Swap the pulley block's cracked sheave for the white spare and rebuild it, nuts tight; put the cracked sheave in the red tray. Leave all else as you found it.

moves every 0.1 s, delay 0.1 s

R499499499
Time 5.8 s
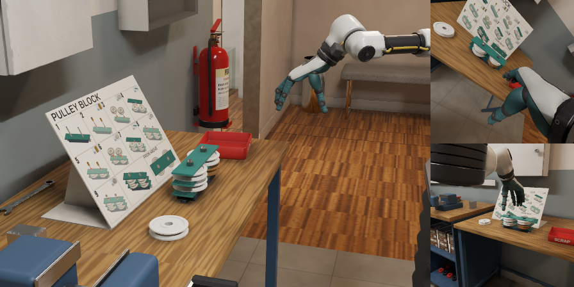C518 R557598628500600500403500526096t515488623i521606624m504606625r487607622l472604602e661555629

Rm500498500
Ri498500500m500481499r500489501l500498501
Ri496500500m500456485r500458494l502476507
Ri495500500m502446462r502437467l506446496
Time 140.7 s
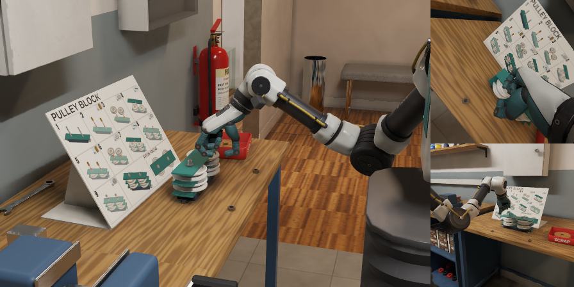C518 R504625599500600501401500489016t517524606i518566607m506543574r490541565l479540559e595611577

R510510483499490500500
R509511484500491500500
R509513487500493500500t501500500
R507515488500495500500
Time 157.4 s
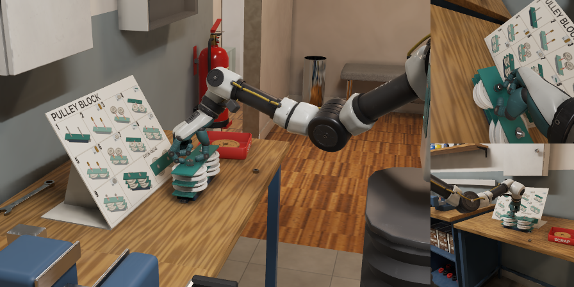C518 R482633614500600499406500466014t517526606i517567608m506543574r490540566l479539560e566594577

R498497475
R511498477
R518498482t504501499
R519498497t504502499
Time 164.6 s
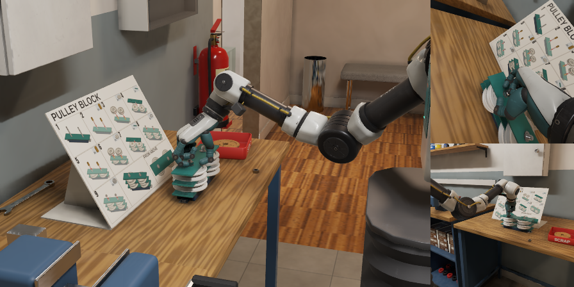C518 R488632609500600500406500466014t518526606i517568607m506543574r490540566l479539560e574601576

R486498519
R481498510i499497500
R483498491
R492497478
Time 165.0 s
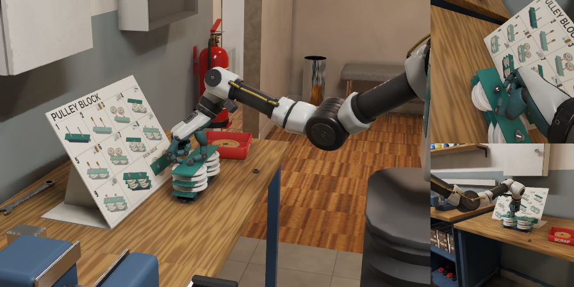C518 R481633613500600499406500466014t517526607i517567608m506543574r490540566l479539560e566594576

R505497475
R516498478t503502499
R519498487t507503498
R518498506
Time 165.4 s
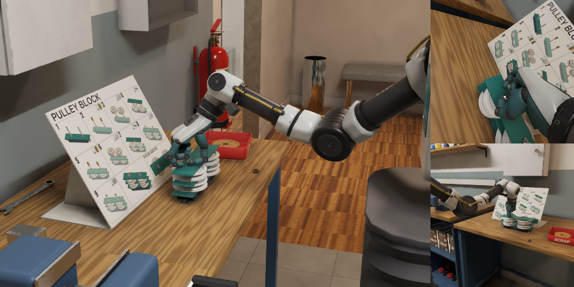C518 R485632606500600500406500466014t517526606i517567608m506543574r490540566l479539560e572601575

R509499519t501500500
R497500524
R487498519
R482498508t499500500
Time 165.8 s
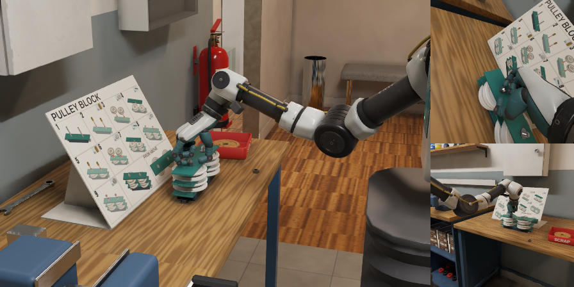C518 R485633614500600500406500466015t518526606i517568608m506543574r490540566l479539560e569596578

R484498489
R492497477
R504497475
R515498478
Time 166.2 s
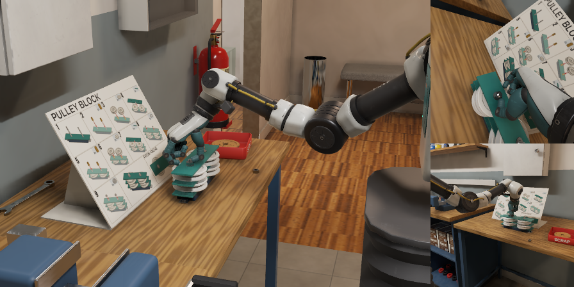C518 R482632610500600501406500466017t511524607i517567608m506543574r490540566l479539560e568597575

R519498488t507503499
R518498506
R509498519
R497500524t499500500
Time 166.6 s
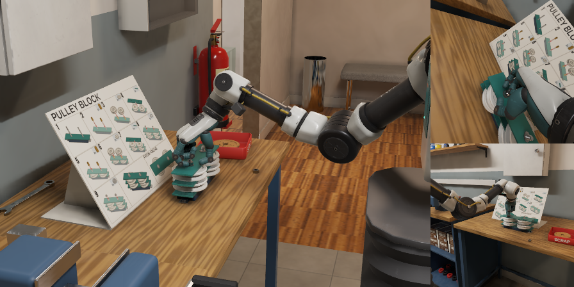C518 R487632609500600500406500466014t518526607i517567608m506543574r490540566l479539560e574601576

R487499519t499500500
R482498507
R484497489
R492497477
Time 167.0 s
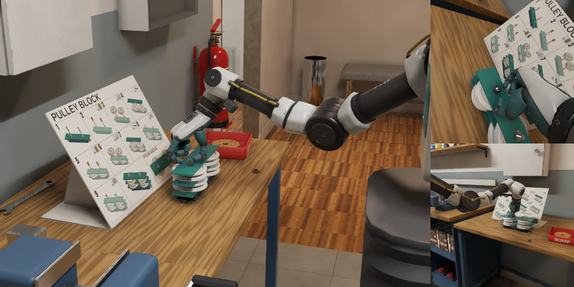C518 R481633613500600499406500466014t517527607i517567608m506543574r490540566l479539560e566594576

R505497476
R515498478
R515498485499504500500t507503498
R508498499500511500500
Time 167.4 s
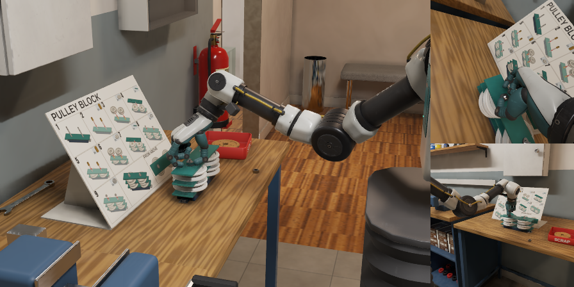C518 R485632606500600500405500467014t517526607i517567608m506543574r490540566l479539560e572601574

R500498509500515500500t501500500
R497499512500517500500
R498498509500514500500
R500498504t499500500
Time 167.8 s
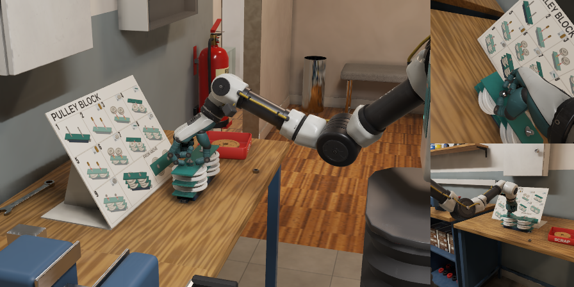C518 R484632610500600500401500486014t518526606i517567608m506543574r490540566l479539560e573602574

hold
hold
hold
Rt501505500i501495500
hold
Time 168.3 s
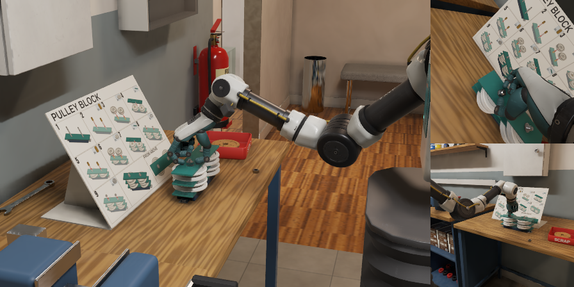C518 R484632611500600500401500490012t517528606i517566608m506543574r490540566l479539560e573602573

Ri500495500
Rt500502500i500495500
Ri501495500
Rt500502500i500500499
Rt500504497i501494496m500500499r500500499l500500499
Rt501511494i502487493m500500497r500500497l501500497
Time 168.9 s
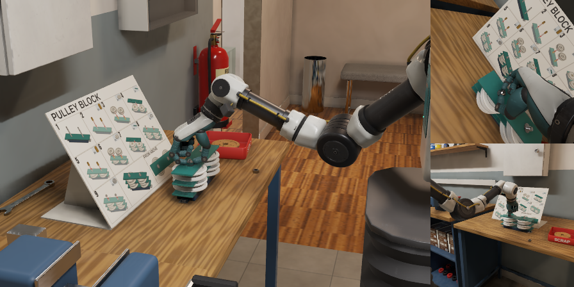C518 R484632611500600500401500490005t518532607i518561608m506543574r490540566l479539560e573602573

Rt502516491i504482490
Rm500500497r500500497l501500497
Rt502518490i504482489m500500497r500500497l501500497
Rm500500497r500500497
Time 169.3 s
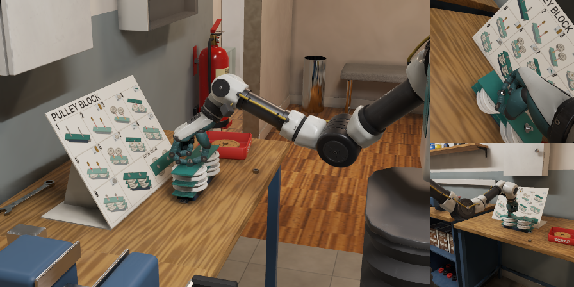C518 R484632611500600500401500490004t518532606i518560608m506543570r490540562l479539556e573602573

Rm500500497r500500497l500500498
hold
Rm500500497r500501497l500501498
R501499498500501500500
R501499498500508500500m500500497
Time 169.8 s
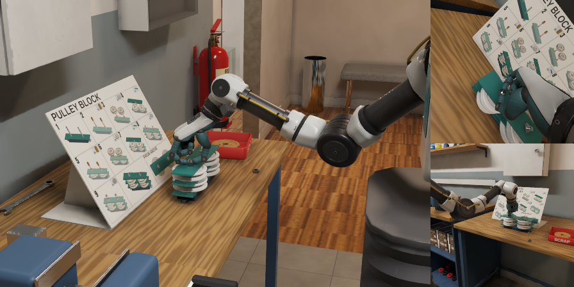C518 R484632611500600500401500490004t518533606i518560608m506543566r491540558l479540553e573602573

R501499498500516500500m500501498r499501499l500501499
R501499499500520500500
R502499499501520500500
R502499499501520500500m500501499r500501499l500501499
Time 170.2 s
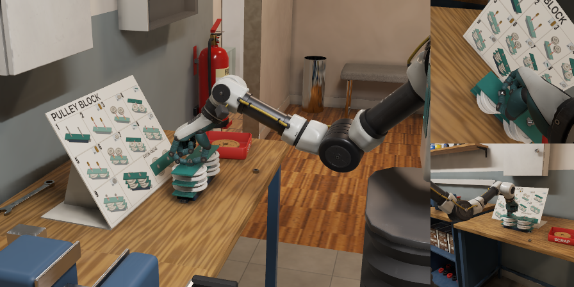C518 R484632610500600500400500508005t516533606i518560608m506544563r490541557l479541552e574605571

R502499499500521500500
R502499499500521500500
R502498499500521500500
R503498499500521500500
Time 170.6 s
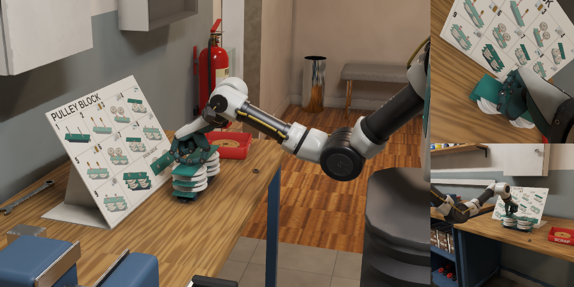C518 R484632610500600500408500539005t515533606i518560608m506545562r490542556l478542551e573609564

R503499499500520500500
R503499499501515500500
R503499499501511499500t507518490r500501500
R503499500500509499500
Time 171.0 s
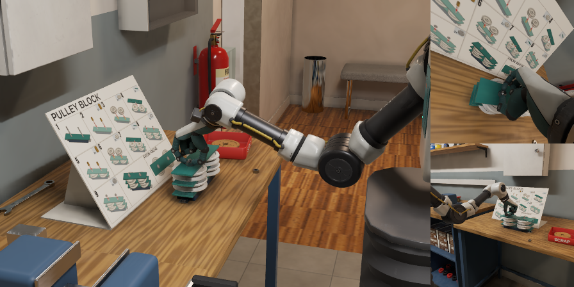C518 R484632610499600500420499559005t513533606i518561608m506545562r490542556l478542551e571609560

R503499500500508499500
R501498499500497500500
hold
hold
